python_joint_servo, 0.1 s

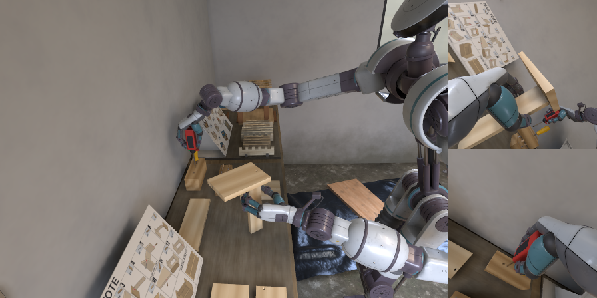R joints 75 33 -54 81 42 -75 37, 883 -188 1065, 0 1 -100, 100 1 0, 35, tips 22 29 153, 29 85 154, 6 86 154. L joints -3 17 -6 124 36 -11 71, 579 133 1034, 56 -82 8, -82 -57 -3, 48, tips 22 -24 153, 30 -92 154, 7 -92 154. Torso joints 545. Base. Camera 531 980 1704, 15 -86 -49, -99 -12 -9
right.servo_j([1.315, 0.576, -0.941, 1.415, 0.739, -1.307, 0.639])
right.gripper.move(0.035)
right.move_thumb(0.022, 0.029, 0.153)
right.move_index(0.029, 0.085, 0.154)
right.move_middle(0.006, 0.086, 0.154)
left.servo_j([-0.052, 0.298, -0.100, 2.158, 0.631, -0.197, 1.245])
left.gripper.move(0.048)
left.move_thumb(0.022, -0.024, 0.153)
left.move_index(0.030, -0.092, 0.154)
left.move_middle(0.007, -0.092, 0.154)
torso.move(0.545)
base.move(0.000, 0.000, 0.000)

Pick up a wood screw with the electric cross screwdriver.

right.servo_j([1.302, 0.596, -0.938, 1.511, 0.764, -1.341, 0.626])
right.gripper.move(0.021)
right.move_thumb(0.024, 0.067, 0.140)
right.move_index(0.029, 0.058, 0.145)
right.move_middle(0.007, 0.071, 0.149)
left.servo_j([-0.053, 0.303, -0.104, 2.152, 0.631, -0.191, 1.242])
left.gripper.move(0.033)
left.move_thumb(0.021, -0.064, 0.141)
left.move_index(0.030, -0.064, 0.147)
left.move_middle(0.007, -0.077, 0.150)
